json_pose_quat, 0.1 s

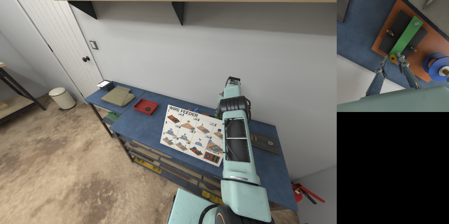R 729 25 890, 1 0 -100, -72 69 0, 26. Base. Camera -5 165 1542, 65 26 -71, 37 -93 0
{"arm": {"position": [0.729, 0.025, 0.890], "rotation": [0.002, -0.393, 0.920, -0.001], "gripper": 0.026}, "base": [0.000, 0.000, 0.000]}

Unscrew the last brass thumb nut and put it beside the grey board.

{"arm": {"position": [0.730, 0.025, 0.891], "rotation": [0.003, -0.600, 0.800, 0.000], "gripper": 0.000}}
